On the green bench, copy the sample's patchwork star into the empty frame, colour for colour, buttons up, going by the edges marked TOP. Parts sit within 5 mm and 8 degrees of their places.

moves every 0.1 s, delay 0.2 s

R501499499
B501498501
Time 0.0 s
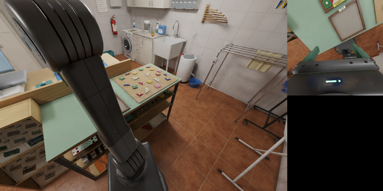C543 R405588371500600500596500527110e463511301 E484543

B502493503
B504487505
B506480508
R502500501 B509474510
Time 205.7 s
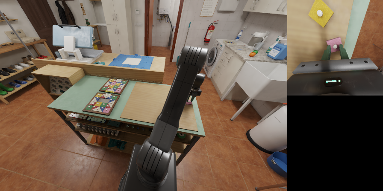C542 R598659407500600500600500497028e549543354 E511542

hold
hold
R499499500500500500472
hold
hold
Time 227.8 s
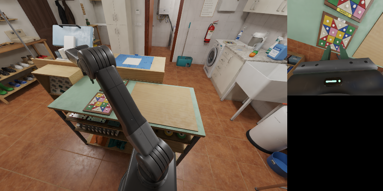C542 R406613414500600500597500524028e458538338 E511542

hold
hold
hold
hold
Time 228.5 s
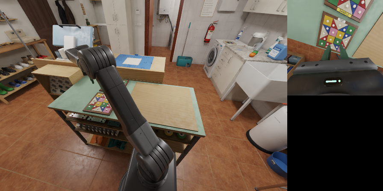C542 R406613414500600500597500524028e458538338 E511542

done
